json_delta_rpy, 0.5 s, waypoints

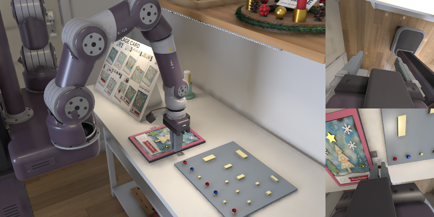R 393 -166 834, 0 -1 -100, 0 -100 1, 10. L 110 448 901, 0 -1 -100, 0 -100 1, 94. Base. Camera -91 -960 1495, 42 77 -48, 87 -49 -3

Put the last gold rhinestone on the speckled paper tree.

{"right": {"position": {"x": -3.1, "y": 117.2, "z": -1.0}, "rotation": {"roll": 0.7, "pitch": 0.0, "yaw": 0.0}, "grip": 0.00}, "left": {"position": {"x": 0.0, "y": 0.3, "z": -0.2}, "rotation": {"roll": -0.1, "pitch": 0.0, "yaw": 0.0}}}
